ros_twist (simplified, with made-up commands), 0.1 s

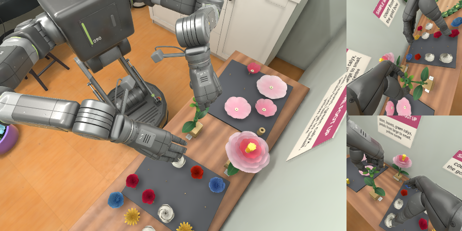R 624 -102 224, -14 31 -94, 91 41 0, 96, tips 15 -12 123, 21 106 124, 4 106 125, -13 107 122, -28 104 102. L 607 55 222, -4 14 -99, -90 42 9, 9, tips 15 -30 124, 16 -63 125, 7 -45 62, -10 -43 56, -22 -42 51. Base. Camera 806 -193 747, -38 26 -89, 64 77 -5

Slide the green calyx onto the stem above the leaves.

right_twist: {linear: {x: 0.000, y: 0.000, z: 0.000}, angular: {x: 0.00, y: 0.00, z: 0.00}}
right_gripper: {position: 0.096}
right_thumb: {thumb_x: 0.000, thumb_y: 0.000, thumb_z: 0.000}
right_index: {index_x: 0.000, index_y: 0.000, index_z: 0.000}
right_middle: {middle_x: 0.000, middle_y: 0.000, middle_z: 0.000}
right_ring: {ring_x: 0.000, ring_y: 0.000, ring_z: 0.000}
right_little: {little_x: 0.000, little_y: 0.000, little_z: 0.000}
left_twist: {linear: {x: -0.005, y: -0.001, z: -0.016}, angular: {x: 0.06, y: 0.02, z: 0.00}}
left_gripper: {position: 0.000}
left_thumb: {thumb_x: 0.000, thumb_y: 0.000, thumb_z: 0.000}
left_index: {index_x: 0.000, index_y: 0.000, index_z: 0.000}
left_middle: {middle_x: 0.000, middle_y: 0.000, middle_z: 0.000}
left_ring: {ring_x: 0.000, ring_y: 0.000, ring_z: 0.000}
left_little: {little_x: 0.000, little_y: 0.000, little_z: 0.000}
cmd_vel: {linear: {x: 0.000, y: 0.000}, angular: {z: 0.00}}
